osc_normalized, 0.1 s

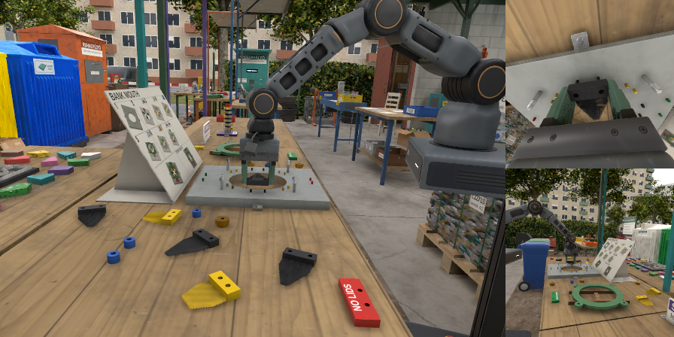R 558 239 60, 1 0 -100, 95 30 1, 55. Base. Camera 327 1011 302, 29 -92 -26, -95 -31 3

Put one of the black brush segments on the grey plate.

[0.000, 0.000, -0.012, 0.000, 0.000, 0.000, 0.02, 0.000, 0.000, 0.000]
